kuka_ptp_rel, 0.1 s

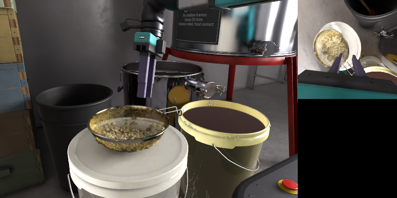R joints -20 83 67 15 -89 -20, 550 256 436, -18 21 -96, 61 -74 -28, 40. Torso joints 242. Camera 20 543 632, 82 -47 -33, -49 -87 1

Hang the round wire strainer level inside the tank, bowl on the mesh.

PTP_REL {A1 -0.29, A2 -1.08, A3 -0.7, A4 0.04, A5 1.12, A6 -0.01}
